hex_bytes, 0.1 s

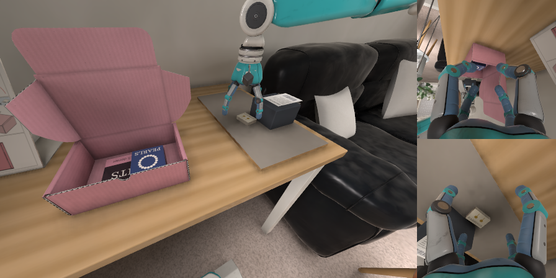R 107 199 409, 1 100 1, -54 0 84, 122, tips 0 -68 124, 68 0 123, 0 67 123, -68 0 123. L -371 129 80, 43 76 49, -89 45 8, 50, tips 0 32 123, 31 0 123, 0 -32 123, -32 0 123. Base. Head -26 39. Camera 1035, 0 63 77, 100 0 0

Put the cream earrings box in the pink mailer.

7DB7E88097FD7FF70D08D80080080080080080080080080080080080080080080080080080099F800800800800800800800800800800800800800800800800800
